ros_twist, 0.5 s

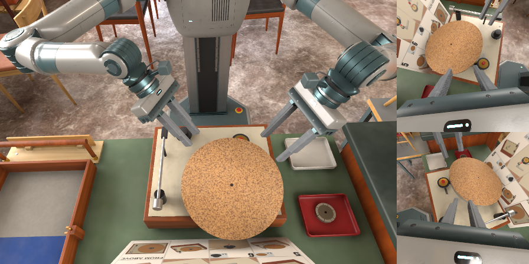R 612 -66 959, 28 55 -79, 89 -46 0, 32. L 651 149 963, 13 -50 -86, -93 -36 6, 66. Base. Camera 1012 -31 1514, -60 -2 -80, 1 100 -4

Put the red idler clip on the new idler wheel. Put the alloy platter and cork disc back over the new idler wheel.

right_twist: {linear: {x: 0.143, y: -0.042, z: -0.025}, angular: {x: -0.10, y: 0.31, z: 0.54}}
right_gripper: {position: 0.032}
left_twist: {linear: {x: 0.126, y: 0.037, z: -0.035}, angular: {x: 0.03, y: 0.26, z: -0.53}}
left_gripper: {position: 0.066}
cmd_vel: {linear: {x: 0.000, y: 0.000}, angular: {z: 0.000}}
